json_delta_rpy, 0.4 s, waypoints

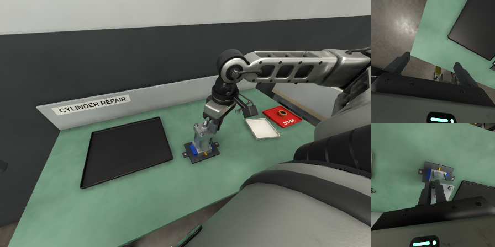R 298 -291 160, 0 0 -100, -24 97 0, 12. L 395 257 253, 0 0 -100, 0 -100 0, 110. Base. Head -33 45. Camera 108 -44 476, 59 -39 -71, -54 -84 0

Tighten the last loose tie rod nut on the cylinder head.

{"right": {"position": {"x": 0.5, "y": 2.8, "z": -0.1}, "rotation": {"roll": 0.0, "pitch": 0.0, "yaw": -40.7}, "grip": 0.25}, "left": {"position": {"x": 0.0, "y": -0.1, "z": 0.1}}, "head": {"pan": 0.1, "tilt": 0.0}}
